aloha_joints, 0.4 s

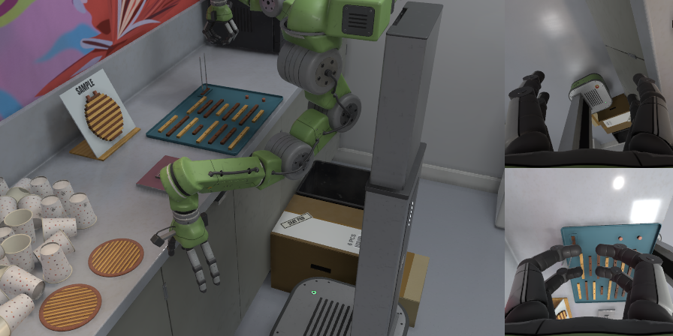R joints 23 61 38 3 135 127 -68, 650 -433 199, -1 0 -100, -100 0 1, 18, tips 18 -17 131, 18 17 131, -18 17 131, -18 -17 130. L joints 62 -33 83 60 125 141 -147, 252 517 43, 0 0 -100, 87 -50 0, 126, tips 18 74 147, 18 -74 147, -18 -74 147, -18 74 147. Torso joints 763. Base. Camera -278 1286 940, 36 -75 -56, -91 -41 -3
[1.088, -0.569, 1.442, 1.039, 2.187, 2.466, -2.566, 1.00, 0.018, 0.074, 0.147, 0.018, -0.074, 0.147, -0.018, -0.074, 0.147, -0.018, 0.074, 0.147, 0.394, 1.059, 0.659, 0.056, 2.351, 2.222, -1.182, 0.14, 0.018, -0.017, 0.131, 0.018, 0.017, 0.131, -0.018, 0.017, 0.131, -0.018, -0.017, 0.130, 0.763, 0.000, 0.000, 0.000]

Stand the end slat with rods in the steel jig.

[1.091, -0.571, 1.443, 1.040, 2.188, 2.466, -2.569, 1.00, 0.018, 0.074, 0.147, 0.018, -0.074, 0.147, -0.018, -0.074, 0.147, -0.018, 0.074, 0.147, 0.394, 1.050, 0.673, 0.054, 2.350, 2.225, -1.185, 0.14, 0.018, -0.017, 0.131, 0.018, 0.017, 0.130, -0.018, 0.017, 0.130, -0.018, -0.017, 0.130, 0.763, 0.039, 0.002, 0.011]
